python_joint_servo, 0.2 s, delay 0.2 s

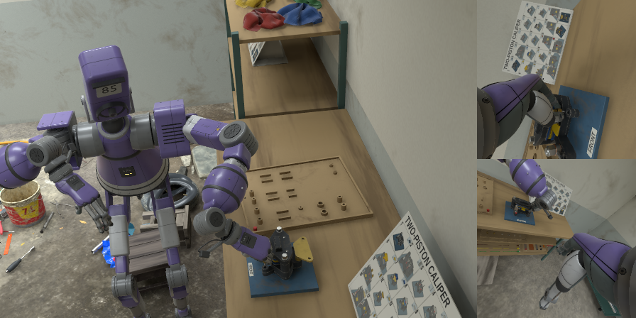R joints 130 42 -65 111 -88 81 -156, 481 -54 1089, 0 1 -100, 67 74 1, 96, tips 15 -12 123, 21 106 124, 4 106 125, -13 107 122. L joints -40 138 56 81 65 -97 80, 572 399 913, -38 33 -86, -61 -79 -4, 1, tips 15 -35 124, 17 -57 125, 7 -45 63, -10 -43 56. Torso joints 344. Base. Camera 1687 238 2014, -83 8 -55, 15 99 -7
right.servo_j([2.270, 0.736, -1.140, 1.942, -1.539, 1.418, -2.717])
right.gripper.move(0.096)
right.move_thumb(0.015, -0.012, 0.123)
right.move_index(0.021, 0.106, 0.124)
right.move_middle(0.004, 0.106, 0.125)
right.move_ring(-0.013, 0.107, 0.122)
left.servo_j([-0.697, 2.415, 0.982, 1.407, 1.142, -1.686, 1.394])
left.gripper.move(0.001)
left.move_thumb(0.015, -0.035, 0.124)
left.move_index(0.017, -0.057, 0.125)
left.move_middle(0.007, -0.045, 0.063)
left.move_ring(-0.010, -0.043, 0.056)
torso.move(0.344)
base.move(0.000, 0.000, 0.000)

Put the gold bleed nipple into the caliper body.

left.servo_j([-0.701, 2.413, 0.981, 1.411, 1.139, -1.682, 1.399])
left.gripper.move(0.000)
left.move_thumb(0.017, -0.046, 0.121)
left.move_index(0.018, -0.047, 0.122)
left.move_ring(-0.010, -0.044, 0.056)
